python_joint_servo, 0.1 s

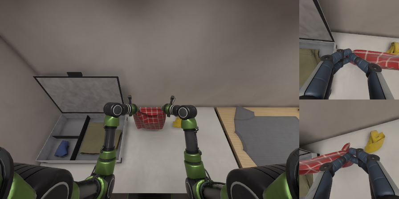R joints -6 -3 125 36 -79 100, 542 -119 346, 56 0 -83, -14 -99 -10, 0, tips 0 -2 145, 12 7 147, -12 9 144. L joints -6 -1 124 36 -86 94, 542 115 348, 56 1 -83, 0 -100 -1, 0, tips 0 7 145, 12 -3 146, -12 -3 146. Torso joints 813. Base. Head 0 52. Camera 108 0 1012, 62 0 -79, 0 -100 0
right.servo_j([-0.097, -0.058, 2.180, 0.636, -1.379, 1.739])
right.gripper.move(0.000)
right.move_thumb(0.000, -0.002, 0.145)
right.move_index(0.012, 0.007, 0.147)
right.move_middle(-0.012, 0.009, 0.144)
left.servo_j([-0.111, -0.022, 2.171, 0.626, -1.502, 1.634])
left.gripper.move(0.000)
left.move_thumb(0.000, 0.007, 0.145)
left.move_index(0.012, -0.003, 0.146)
left.move_middle(-0.012, -0.003, 0.146)
torso.move(0.813)
base.move(0.000, 0.000, 0.000)
head.move(0.002, 0.906)

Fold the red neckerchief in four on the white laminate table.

right.move_thumb(0.000, 0.011, 0.138)
right.move_index(0.012, -0.007, 0.141)
right.move_middle(-0.012, 0.004, 0.142)
left.move_thumb(0.000, -0.006, 0.139)
left.move_index(0.012, 0.008, 0.141)
left.move_middle(-0.012, 0.007, 0.141)
